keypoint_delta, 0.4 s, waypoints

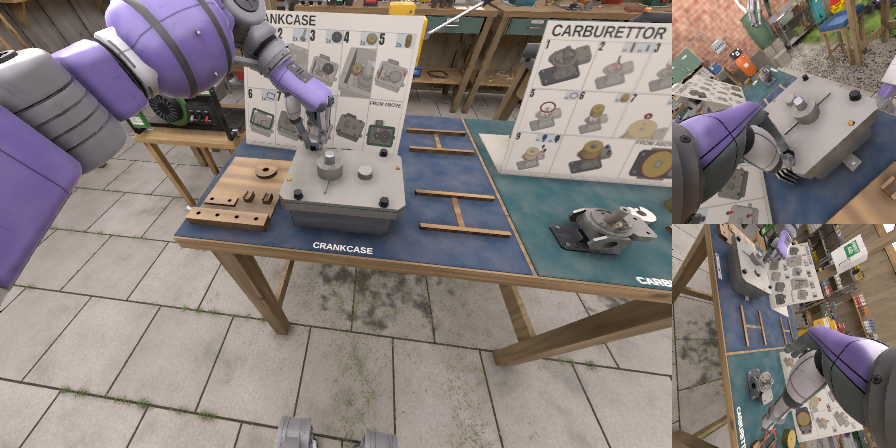R 413 114 110, 36 91 23, -54 0 84, 96, tips 15 -12 123, 21 106 124, 4 106 125, -13 107 122. L -46 253 423, 6 100 -1, -95 6 32, 1, tips 17 -36 125, 16 -58 126, 7 -45 63, -11 -43 55. Base. Camera 357, 0 77 63, 100 0 0

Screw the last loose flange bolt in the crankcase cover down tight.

R500500500t500500500 L501499502505500496495500494t499483494i503518493m500500500r500500500 B500500500
